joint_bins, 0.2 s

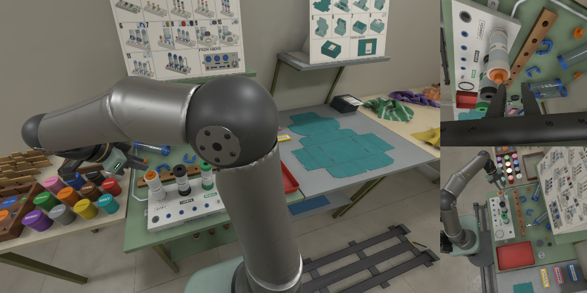R joints -25 16 32 98 -37 85 -51, 403 267 210, 27 -45 -85, 89 45 5, 23. Torso joints 447. Base. Camera 11 127 603, 70 -20 -69, -28 -96 0

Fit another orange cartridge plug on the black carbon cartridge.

131 150 130 103 120 126 151 57 129 128 128 128
